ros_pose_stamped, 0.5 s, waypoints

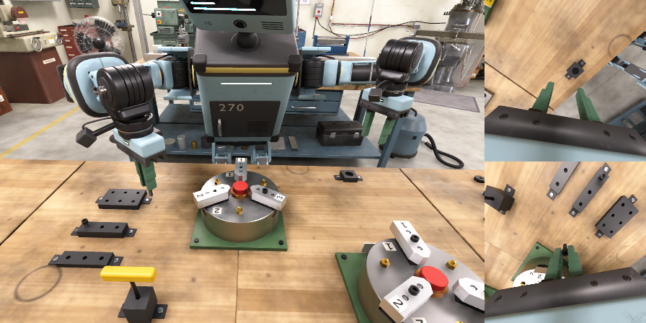R 575 -238 147, 0 0 -100, -69 -73 0, 12. L 410 345 171, 0 0 -100, -90 -44 0, 44. Base. Camera 1016 -58 480, -84 5 -54, 5 100 2
right_pose: {position: {x: 0.5754, y: -0.2382, z: 0.1466}, orientation: {x: 0.929, y: -0.369, z: 0.002, w: 0.001}}
right_gripper: {position: 0.0118}
left_pose: {position: {x: 0.4102, y: 0.3450, z: 0.1709}, orientation: {x: -0.849, y: 0.528, z: -0.001, w: 0.002}}
left_gripper: {position: 0.0437}
base: {forward: 0.0000, left: 0.0000, turn_left: 0.000}

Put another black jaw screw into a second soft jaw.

right_pose: {position: {x: 0.5675, y: -0.1202, z: 0.1676}, orientation: {x: 0.990, y: 0.143, z: -0.001, w: 0.000}}
right_gripper: {position: 0.0000}
left_pose: {position: {x: 0.4099, y: 0.3450, z: 0.1709}, orientation: {x: -0.849, y: 0.528, z: -0.001, w: 0.001}}
base: {forward: -0.0001, left: 0.0002, turn_left: 0.000}
